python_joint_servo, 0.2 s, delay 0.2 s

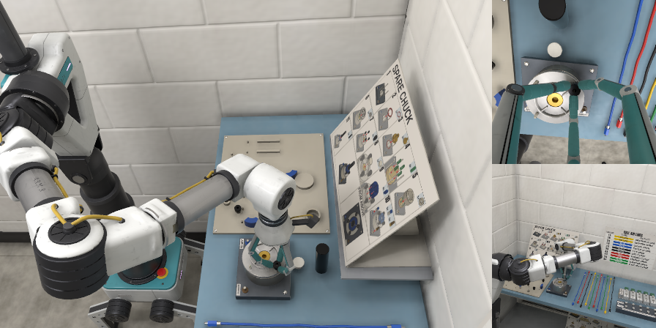R joints 110 55 -123 111 94 -71 166, 547 -304 86, 0 -1 -100, -41 -91 1, 14, tips 0 -13 199, 12 7 199, -13 7 199. Torso joints 412. Base. Camera 591 -822 1073, -10 64 -76, 99 5 -9
arm.servo_j([1.925, 0.952, -2.155, 1.935, 1.644, -1.232, 2.905])
arm.gripper.move(0.014)
arm.move_thumb(0.000, -0.013, 0.199)
arm.move_index(0.012, 0.007, 0.199)
arm.move_middle(-0.013, 0.007, 0.199)
torso.move(0.412)
base.move(0.000, 0.000, 0.000)

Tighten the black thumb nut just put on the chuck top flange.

arm.servo_j([1.926, 0.957, -2.150, 1.936, 1.649, -1.237, 2.927])
arm.gripper.move(0.000)
arm.move_thumb(0.000, -0.003, 0.196)
arm.move_index(-0.003, 0.000, 0.194)
arm.move_middle(0.003, -0.001, 0.194)
